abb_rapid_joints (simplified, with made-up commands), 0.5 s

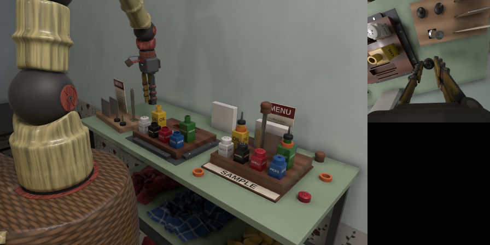R joints -19 14 34 83 -3 45 48, 613 190 110, 8 -1 -100, 46 89 3, 30. Torso joints 213. Base. Camera -282 -547 460, 78 50 -37, 54 -84 1
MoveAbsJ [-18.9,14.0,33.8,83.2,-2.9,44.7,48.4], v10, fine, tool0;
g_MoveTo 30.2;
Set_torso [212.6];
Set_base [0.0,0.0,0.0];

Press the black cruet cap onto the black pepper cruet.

MoveAbsJ [-14.0,-1.4,35.8,96.9,-7.3,41.0,41.9], v300, fine, tool0;
g_MoveTo 20.7;
